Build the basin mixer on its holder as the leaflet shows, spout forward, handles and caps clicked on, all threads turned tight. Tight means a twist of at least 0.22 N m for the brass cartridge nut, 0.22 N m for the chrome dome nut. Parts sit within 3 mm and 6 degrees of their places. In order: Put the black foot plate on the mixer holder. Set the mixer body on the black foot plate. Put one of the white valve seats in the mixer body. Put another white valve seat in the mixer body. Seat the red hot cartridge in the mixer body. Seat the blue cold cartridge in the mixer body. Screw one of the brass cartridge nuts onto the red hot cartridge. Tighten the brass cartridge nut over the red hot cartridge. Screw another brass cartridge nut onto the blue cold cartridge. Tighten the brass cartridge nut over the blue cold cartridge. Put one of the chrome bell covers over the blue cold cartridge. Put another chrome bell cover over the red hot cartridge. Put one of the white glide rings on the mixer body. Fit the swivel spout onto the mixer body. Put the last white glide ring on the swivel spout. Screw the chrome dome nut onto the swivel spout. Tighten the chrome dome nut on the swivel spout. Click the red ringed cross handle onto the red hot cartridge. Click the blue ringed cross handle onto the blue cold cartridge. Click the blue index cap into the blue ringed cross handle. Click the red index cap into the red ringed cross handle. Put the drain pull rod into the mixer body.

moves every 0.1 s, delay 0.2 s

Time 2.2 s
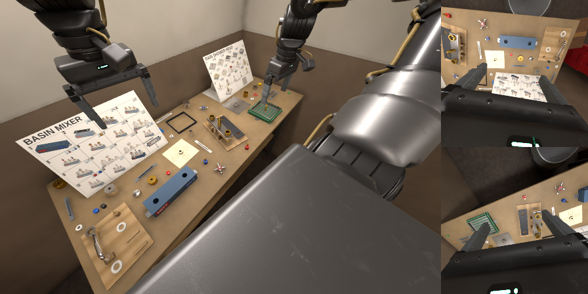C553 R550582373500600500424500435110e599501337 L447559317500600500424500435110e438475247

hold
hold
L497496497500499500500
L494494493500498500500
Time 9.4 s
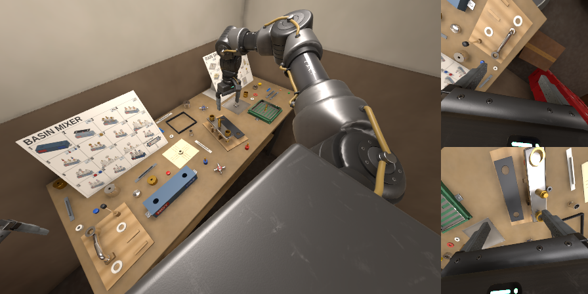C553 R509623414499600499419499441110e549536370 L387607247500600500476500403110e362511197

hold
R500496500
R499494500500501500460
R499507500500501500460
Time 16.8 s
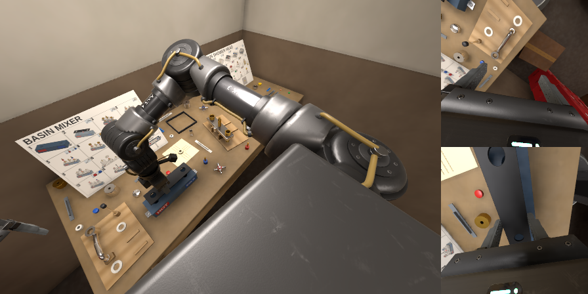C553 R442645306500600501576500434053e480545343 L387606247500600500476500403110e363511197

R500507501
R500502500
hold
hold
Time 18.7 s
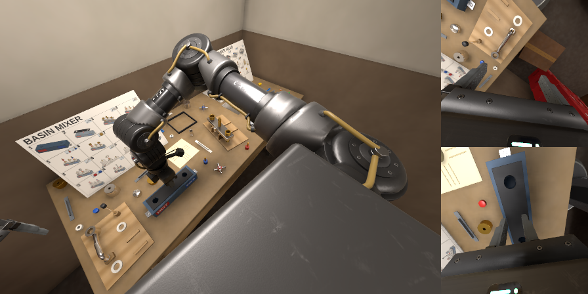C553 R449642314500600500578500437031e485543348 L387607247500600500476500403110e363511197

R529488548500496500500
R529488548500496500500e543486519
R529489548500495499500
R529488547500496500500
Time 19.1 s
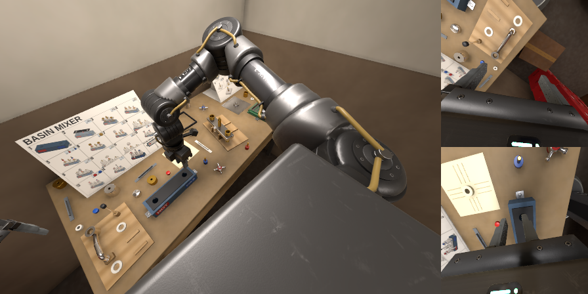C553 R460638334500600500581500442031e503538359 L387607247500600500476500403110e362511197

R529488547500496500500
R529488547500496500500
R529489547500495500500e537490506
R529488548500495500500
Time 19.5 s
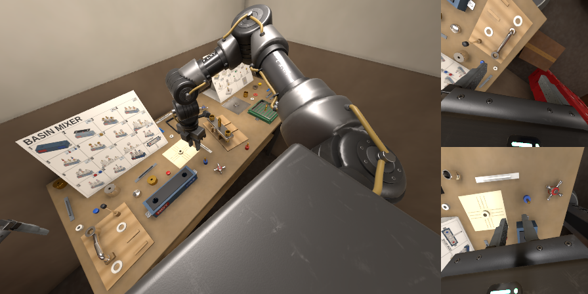C553 R472633353500600500585500447031e521533366 L387607247500600500476500403110e362511197

R529488548500496500500
R529488547501496500500e532501503
R529488548501496500500e529502502
R529488547500496500500e523501501
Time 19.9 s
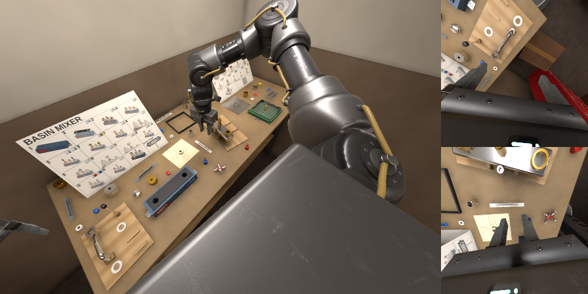C553 R484628372500600499588500452031e536530368 L387607247500600500476500403110e362511197

R527490544500496500500
R524493539501496499500
R517500529501497499500
R509509515e503510502
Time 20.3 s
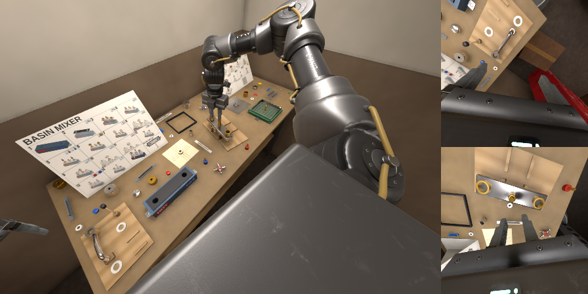C553 R495624391500600499591500458031e546530369 L387607247500600500476500403110e362511197

R504513505e503515503
R501509501500500500500
hold
hold
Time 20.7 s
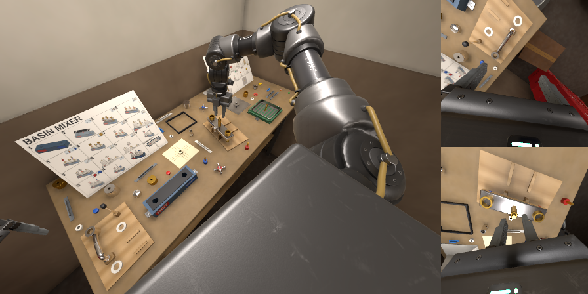C553 R498627397500600500591500459031e548534369 L387607247500600500476500403110e363511197

hold
hold
R500508500
R499518500
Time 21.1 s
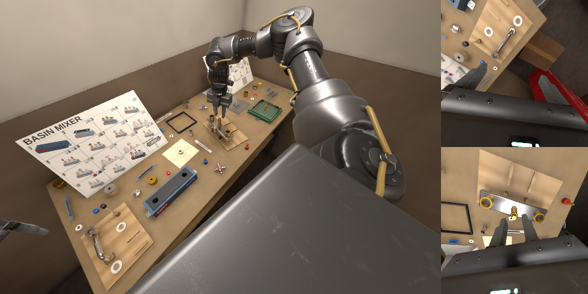C553 R498627397500600500591500460031e548535370 L387607247500600500476500403110e362511197

R500529500
R500534500
R500529500
R500519499
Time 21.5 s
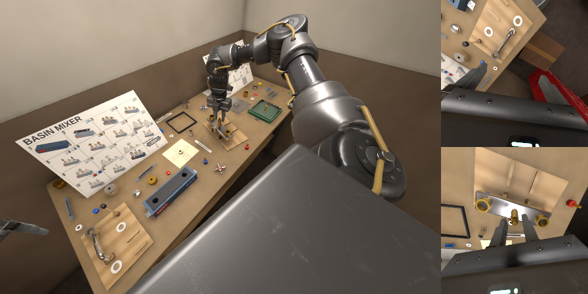C553 R498635397500600500591500459031e547538370 L387607247500600500476500403110e362511197

R500509499
hold
hold
hold
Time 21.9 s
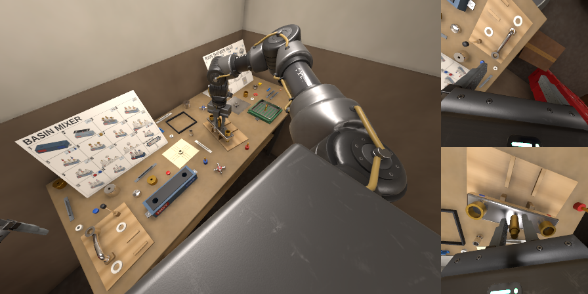C553 R498643396500600500591500459031e545544371 L387607247500600500476500403110e362511197

R500500501500500500479
hold
hold
hold
hold
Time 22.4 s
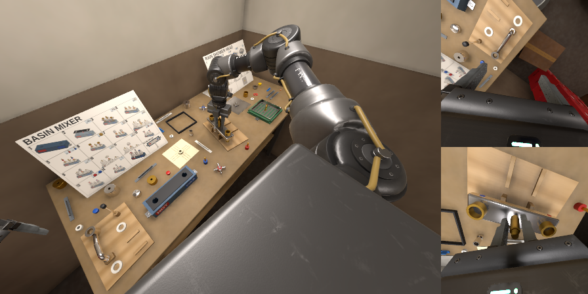C553 R498643397500600500591500459020e545544371 L387607247500600500476500403110e362511197

hold
R500494499500500500491
R500486499
R499473499
R498463497501502500500
R492464488501505500500e503478497
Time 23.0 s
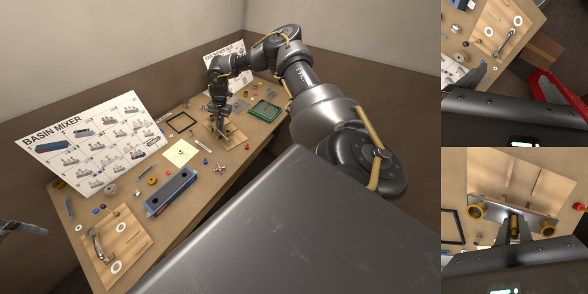C553 R498641396500600499591499460018e546543370 L387607247500600500476500403110e363511196

R484476475500511500500e497486498
R476488465500515500500e491494499
R472493459500518500500e487499500
R471493457499519500500e482497499
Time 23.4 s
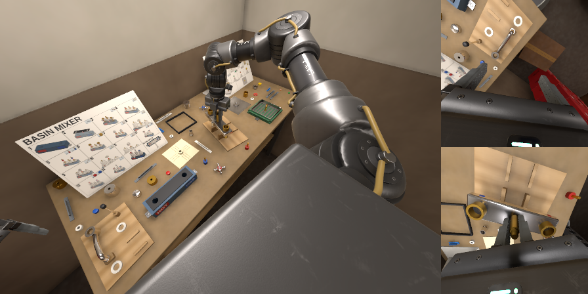C553 R495630392500600500588500453018e546536370 L387607247500600500476500403110e362511197

R471493455499519501500e477498498
R471493454500519500500e475499498
R470493455500519500500e472498497
R470493456500519500500e466488493
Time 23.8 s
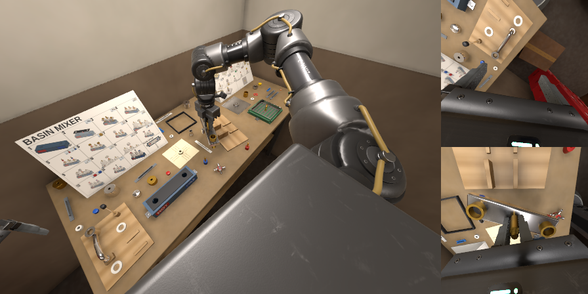C553 R484628375500600500573500431018e540536369 L387607247500600500476500403110e362511197

R471493456499519500500e464489491
R471492456500520500500e465492491
R471493455500520501500e465496490
R471493456500519501500e462496487
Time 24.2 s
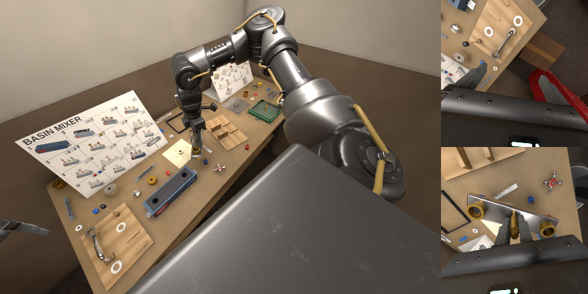C553 R472626357500600500551500414018e527533367 L387607247500600500476500403110e363511197

R472493456499519500500e460490483
R471493456499519500500e459489480
R471493456500519500500e460492479
R470493455500520500500e460498478
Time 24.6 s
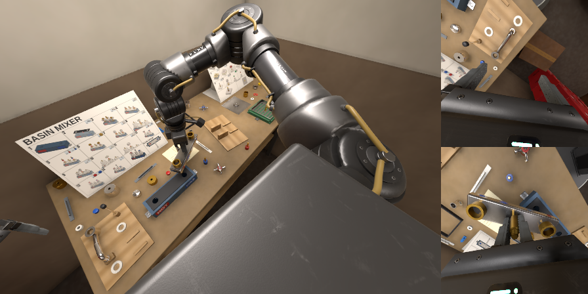C553 R460624339500600500526500403018e512531362 L387607247500600500476500403110e362511197

R471493456500520500500e461499476
R473494459500518501500e465502477
R477496465500515501500e471502479
R484502475499511500500e479505485
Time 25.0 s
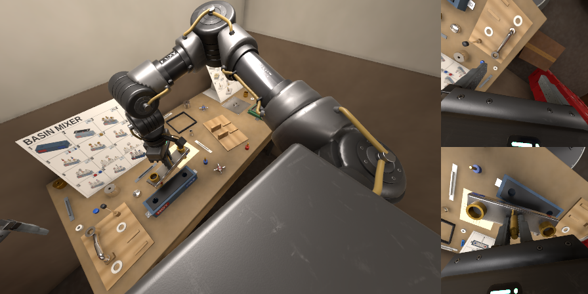C553 R448623322500600500498500400018e495530353 L387607247500600500476500403110e363511197

R492510487e487508491
R498512496500502500500e494508497
Re498506500
hold
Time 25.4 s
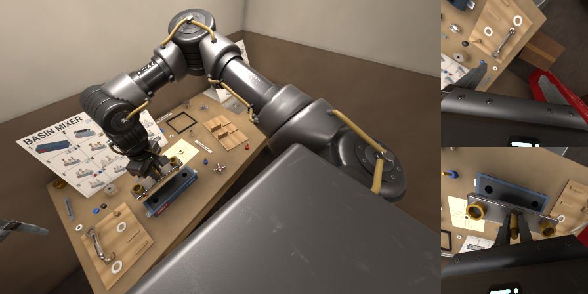C553 R441624311500600500482500402018e486532346 L387607247500600500476500403110e363511197

hold
hold
hold
hold
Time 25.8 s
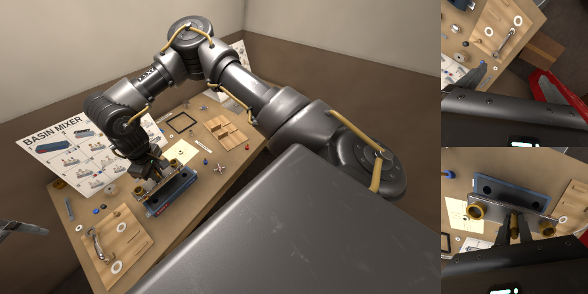C553 R441627311500600500481500402018e485535346 L387607247500600500476500403110e362511197

R508500499
R515504497500499501500
R518508496e506504505
R515510497e504506504
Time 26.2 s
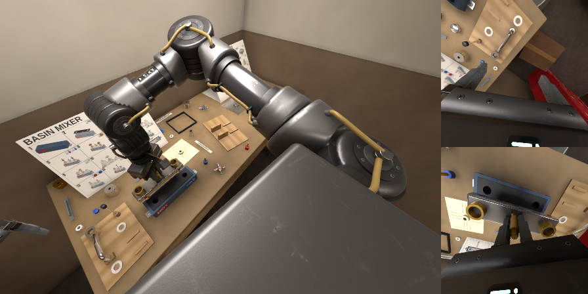C553 R442627311500600500481500402018e486535346 L387607247500600500476500403110e363511197

R509508498e501505501
R504505499e500503500
R500502500
R500500499
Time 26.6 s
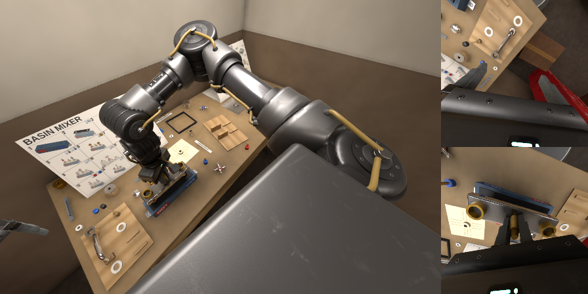C553 R448631310499600500482500402018e487537349 L387607247500600500476500403110e362511197

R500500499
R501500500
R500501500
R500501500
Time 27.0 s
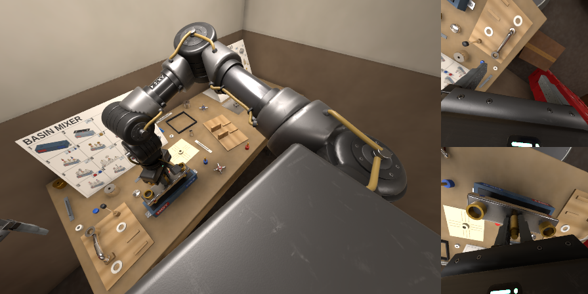C553 R448633310499600500482500402018e487538349 L387607247500600500476500403110e363511197

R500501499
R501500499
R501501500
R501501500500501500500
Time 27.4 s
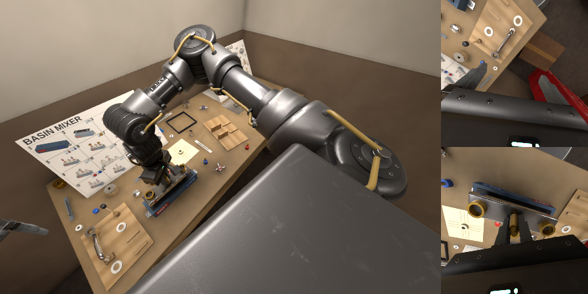C553 R448634310499600500483500402018e487539349 L387607247500600500476500403110e363511197

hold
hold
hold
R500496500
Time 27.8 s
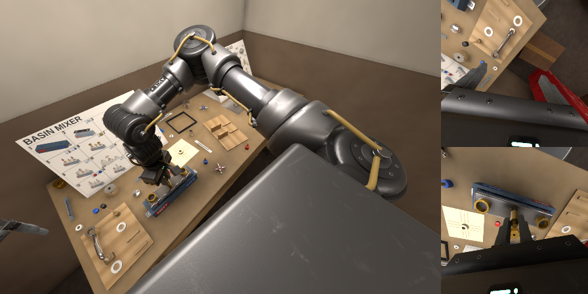C553 R448634310499600500482500402017e487539349 L387607247500600500476500403110e363511197

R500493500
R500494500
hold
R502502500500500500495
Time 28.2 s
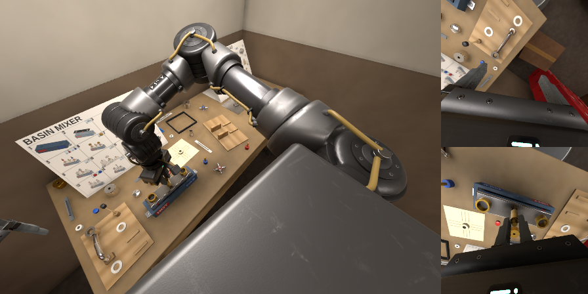C553 R448632310499600500482500402017e487538349 L387607247500600500476500403110e363511197

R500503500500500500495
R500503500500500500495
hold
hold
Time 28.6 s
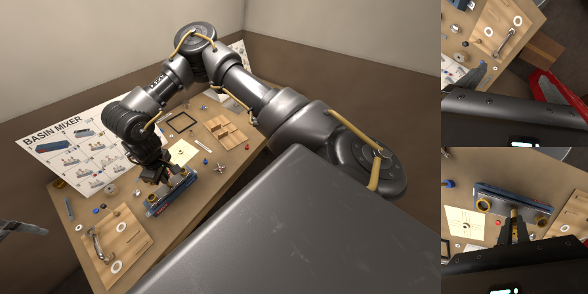C553 R448632310499600500482500402011e487538349 L387607247500600500476500403110e362511197

hold
R500503500500500500516
hold
hold
R500499500
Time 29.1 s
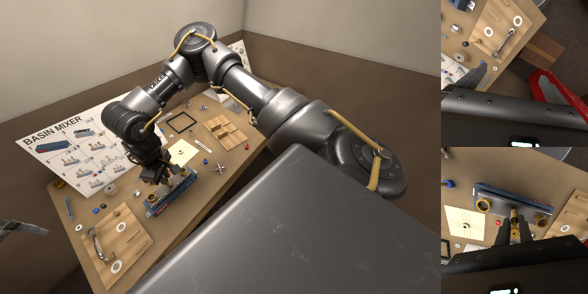C553 R448632310499600500482500402025e487538349 L387607247500600500476500403110e362511197

R500494500
R500485500
R499481505500500501508
R497483513500499501500
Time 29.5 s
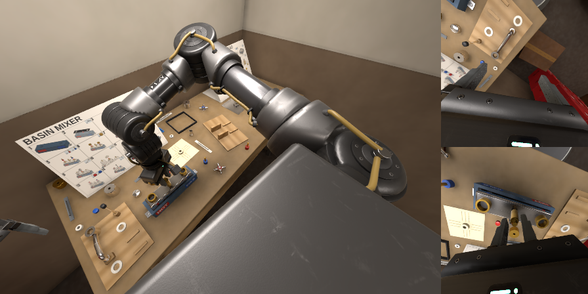C553 R448632310499600500482500402027e487538349 L387606247500600500476500403110e362511197

R495491526501498503500
R491501541501496505500
R489509551501495506500e525504518
R488512556501495506500
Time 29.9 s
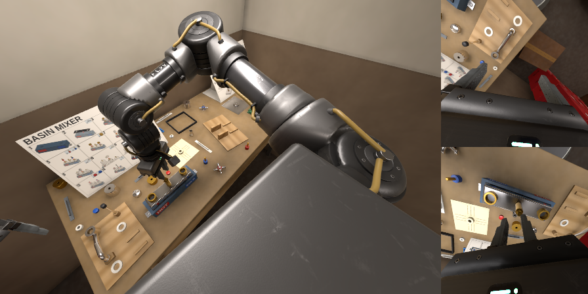C553 R446626315497600501484500401027e491533351 L387607247500600500476500403110e363511197

R487511556501495507500
R487510555501495507500
R487511556501495507500
R487511556501495507500e517511510
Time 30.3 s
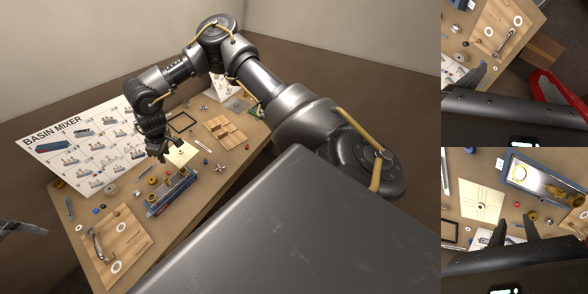C553 R441630336489599501490500400035e500536358 L387607247500600500476500403110e362511197

R487511556500495508500e512510507
R487511556500495508500
R487511555501495507500
R487510555501495507500
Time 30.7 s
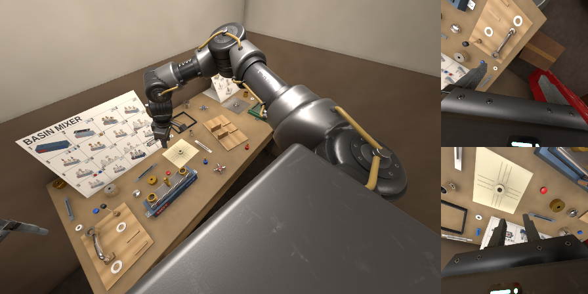C553 R436634359479598500498500400035e507541362 L387607247500600500476500403110e362511197

R488511552500495507500
R488512548500496507500
R491514535500497505500
R495518519
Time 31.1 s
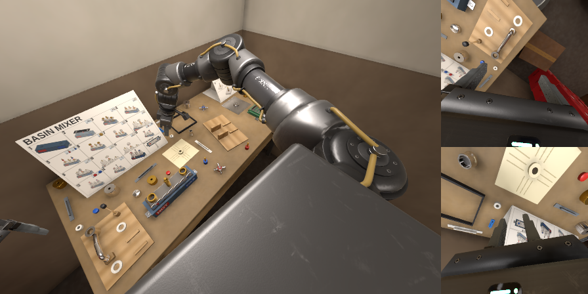C553 R431639381470595498505500400035e506548362 L387607247500600500476500403110e362511197

R497516505
hold
hold
hold
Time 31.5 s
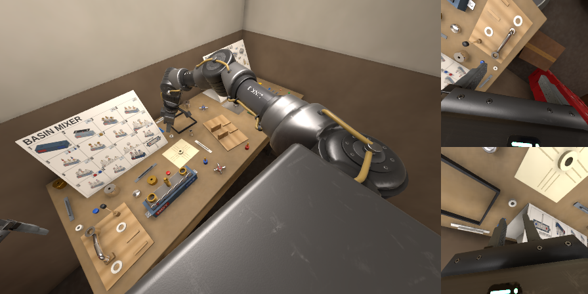C553 R429645391466594497508500400035e502556360 L387607247500600500476500403110e363511197

R500500500
hold
R500501500
R500507500
R500516500
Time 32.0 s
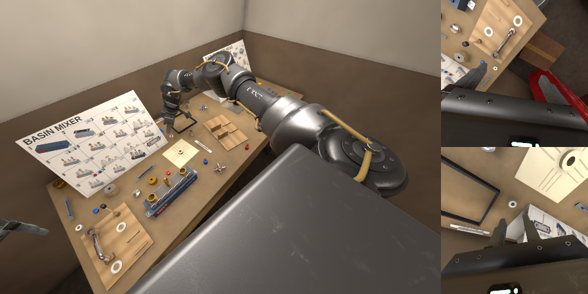C553 R429646391466594497508500400035e502556360 L387607247500600500476500403110e362511197

R499526500
R499532500
R500527501
R500518500
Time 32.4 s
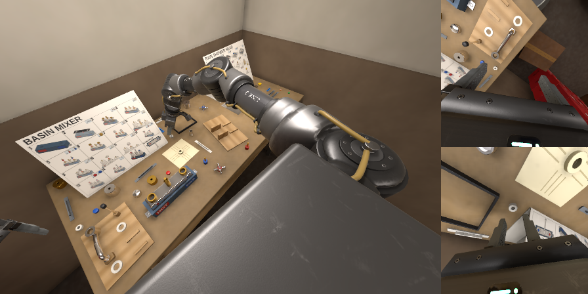C553 R428651391466594497508500400035e500561358 L387607247500600500476500403110e362511197

R500508500
hold
hold
hold
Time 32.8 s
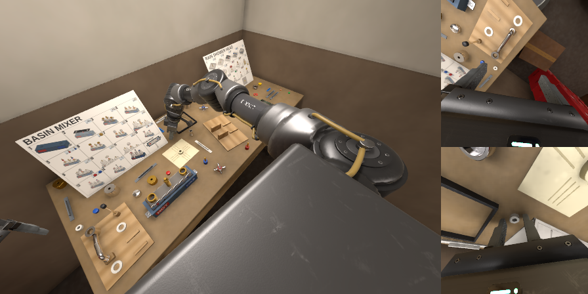C553 R428660391466594497508500400035e498567356 L387607247500600500476500403110e363511197

R500500500500500500479
hold
hold
hold
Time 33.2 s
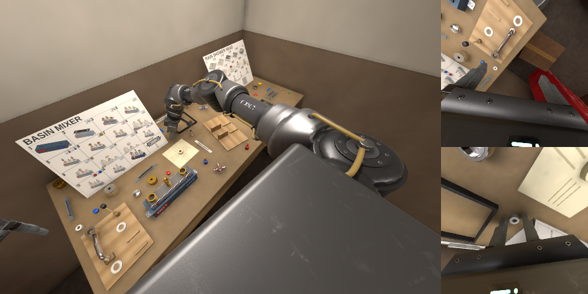C553 R428660391466594497508500400025e498567356 L387607247500600500476500403110e363511197

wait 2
R500494500500500500490 L499498501
R500484500 L498494502500499500500
R502470496500498500500e512471511 L494499507500495500460
R506456489500496500500 L488512515500490500460
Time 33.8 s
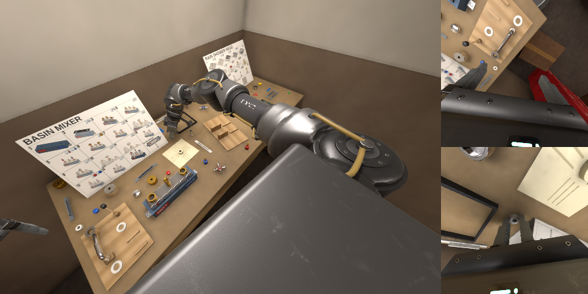C553 R428658391466594497508500400020e498567356 L386606248500600500476500403110e363511197

R511453476500492500500 L482524522500485500460
R517462463499487500500 L477531527500483500500
R522474452499484500500 L476534528500482500460e490532525
R525482447499482500500 L476535529500481501460
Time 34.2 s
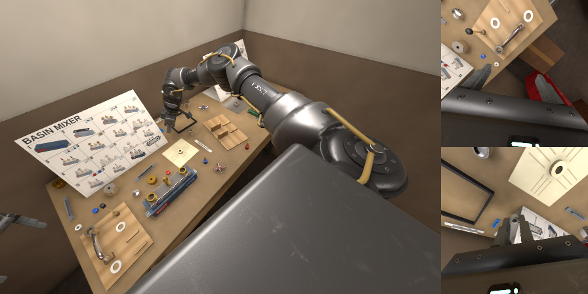C553 R431641384466594496515501401020e505552362 L381611254500600500491500400087e362514201

R526485444499481500500 L476535528500481501465
R526487443499480499500 L475536529501481501500
R526487444500480499500e518482503 L478539525501483500500
R526487444500481500500e513484501 L484545519501487500500
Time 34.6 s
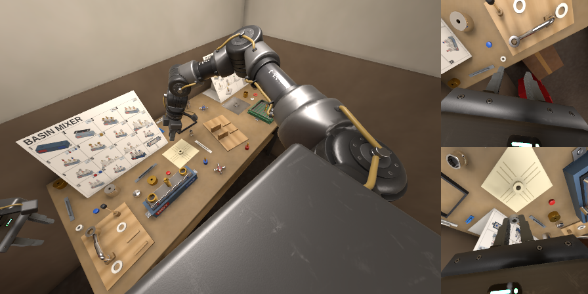C553 R441635363468594487539501408020e519543366 L371626266500600499517499402036e359527212

R526487444499481500500e510487500 L490543511501492501500
R526487443499481499500e507488500 L496534505
R525489447499482499500e501490498 L499520502
R523491453500484500500e500490498 L500509500500500500500
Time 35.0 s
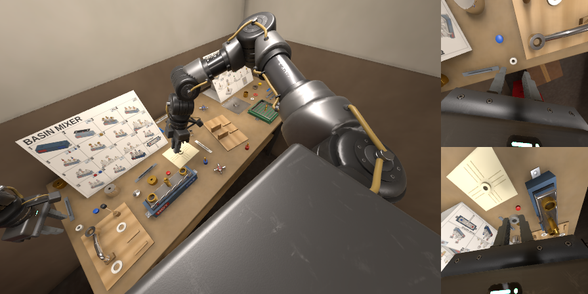C553 R452629341472594480561501421020e525537367 L365643272500600500533499406035e359539221

R516499467500488500500 L500502500
R509510482499493500500
R503514493
hold
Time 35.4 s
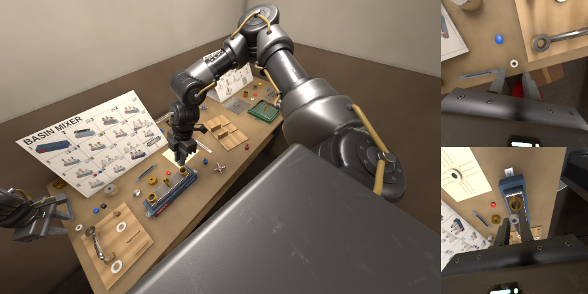C553 R459627325477594475576501434020e525533367 L365646273500600500533500406035e359542223

R500502500
R500500500
hold
R500501500 L500501500
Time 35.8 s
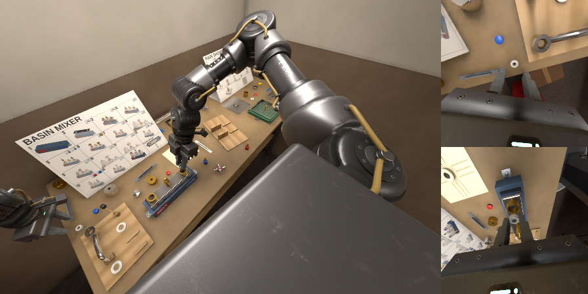C553 R460630324478594474576500435020e525536367 L365646272500600500533500406035e359542222

R499507499 L500508500
R499513499 L500516500
R499515499 L500526500
R500512499 L499532500
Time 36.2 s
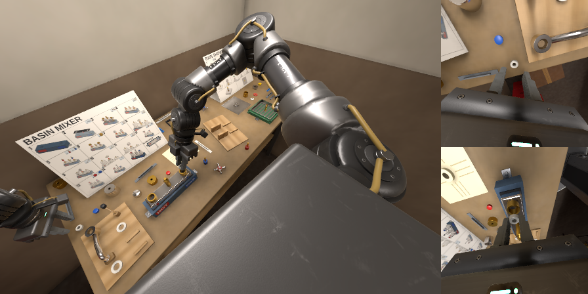C553 R460632324478594474576500435020e524537367 L365648272500600500533500406035e359543222

R500508500 L500528500
R500505500 L500518500
R500503500 L500508500
R501503499
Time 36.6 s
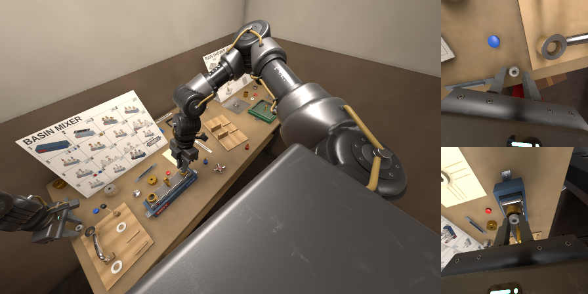C553 R460637324478594474576500435020e523541367 L365659272500600499533499406035e359551225

R500503500
R500503500
hold
hold
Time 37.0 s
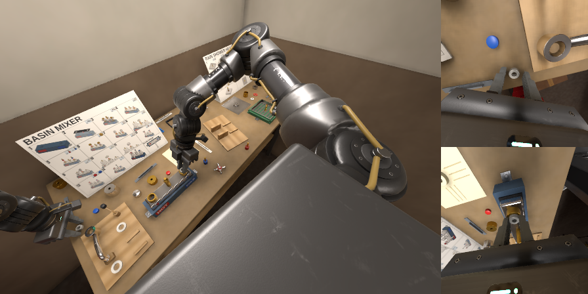C553 R459638324477594474576500435020e523542368 L365661272500600500533500406035e359553225

R500500500500500500511 L501499500500500500479
hold
hold
hold
R500499500 L500498500500500500490
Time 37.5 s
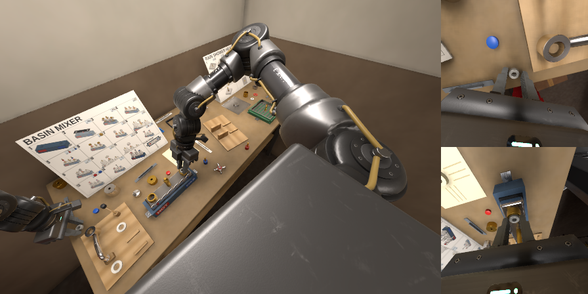C553 R459638324478594474576500435030e523542368 L365661272500600500533500406021e359552225

R501490500 L500490500501500500490
R502482501500500500504 L500479500501500500490
R510481505501503499500 L503463501500501500500
R520488511502506498500e519485502 L508451502499502500500
